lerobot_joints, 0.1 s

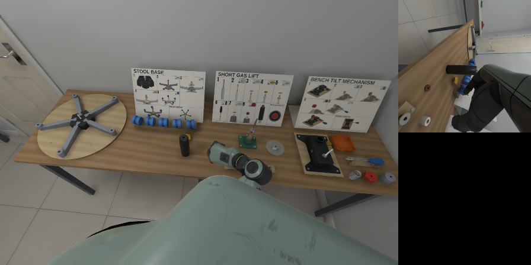R joints 101 1 115 55 -92 -120, 180 -470 909, 24 -69 -68, 95 31 2, 38, tips 20 14 149, 20 90 149, 8 52 89, -13 49 79. Torso joints 654. Base. Head -61 54. Camera 66 -63 1625, 29 -51 -81, -87 -49 0
{"j1.pos": 100.7, "j2.pos": 0.9, "j3.pos": 114.8, "j4.pos": 55.1, "j5.pos": -91.8, "j6.pos": -120.2, "grip.pos": 33, "thumb_x.pos": 19.6, "thumb_y.pos": 14.0, "thumb_z.pos": 148.7, "index_x.pos": 19.8, "index_y.pos": 90.1, "index_z.pos": 149.5, "middle_x.pos": 7.8, "middle_y.pos": 52.3, "middle_z.pos": 89.1, "ring_x.pos": -13.5, "ring_y.pos": 48.5, "ring_z.pos": 79.3, "t1.pos": 654.4, "forward.pos": 0.0, "left.pos": 0.0, "turn_left.pos": 0.0, "pan.pos": -60.7, "tilt.pos": 54.4}

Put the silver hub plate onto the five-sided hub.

{"j1.pos": 104.3, "j2.pos": 0.7, "j3.pos": 112.3, "j4.pos": 52.2, "j5.pos": -85.4, "j6.pos": -120.1, "grip.pos": 32, "thumb_x.pos": 19.5, "thumb_y.pos": 18.0, "thumb_z.pos": 148.7, "index_x.pos": 19.8, "index_y.pos": 94.2, "index_z.pos": 150.0, "middle_x.pos": 7.8, "middle_y.pos": 52.4, "middle_z.pos": 90.5, "ring_x.pos": -13.5, "ring_y.pos": 48.4, "ring_z.pos": 79.5, "t1.pos": 654.4, "forward.pos": -0.2, "left.pos": 0.0, "turn_left.pos": 0.0, "pan.pos": -60.7, "tilt.pos": 54.4}
